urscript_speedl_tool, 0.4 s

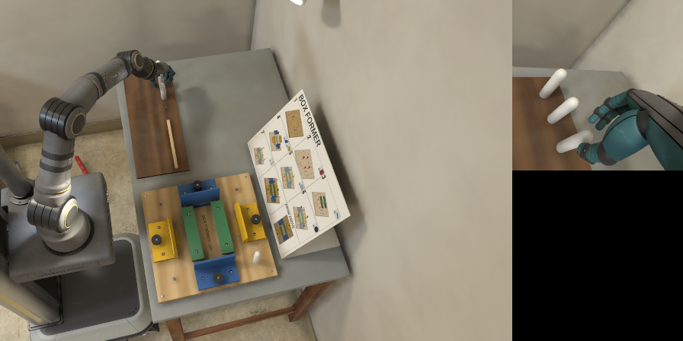R -199 1282 1017, 0 100 0, 75 0 67, 28, tips 13 19 104, 20 60 105, 5 60 105. Base. Camera 1375, 8 88 47, 100 -9 0

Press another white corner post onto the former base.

speedl(in_tool([0.001, 0.000, 0.028, 0.00, 0.00, 0.00]), a=5)
rq_move(206)
set_thumb([0.001, -0.002, 0.000])
set_index([0.000, -0.007, 0.000])
set_middle([0.000, -0.005, 0.000])
set_base([0.000, 0.000, 0.000])
